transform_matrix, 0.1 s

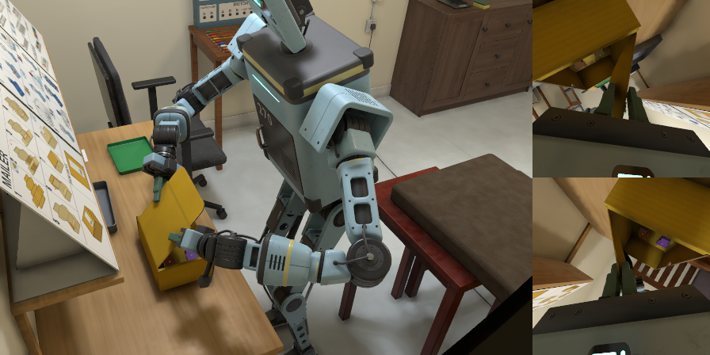R 456 20 967, 37 82 -43, -75 -1 -67, 6. L 455 192 966, 36 -83 -41, 74 -1 67, 22. Base. Camera 685 1110 1883, -37 -71 -61, -90 43 5
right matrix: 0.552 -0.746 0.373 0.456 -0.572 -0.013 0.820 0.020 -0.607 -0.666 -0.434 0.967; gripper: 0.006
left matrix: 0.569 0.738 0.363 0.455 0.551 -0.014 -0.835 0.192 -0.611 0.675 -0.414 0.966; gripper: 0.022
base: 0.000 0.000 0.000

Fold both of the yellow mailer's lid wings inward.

right matrix: 0.555 -0.744 0.373 0.456 -0.567 -0.009 0.824 0.021 -0.609 -0.668 -0.426 0.966; gripper: 0.000
left matrix: 0.572 0.734 0.366 0.453 0.550 -0.013 -0.835 0.200 -0.608 0.679 -0.411 0.970
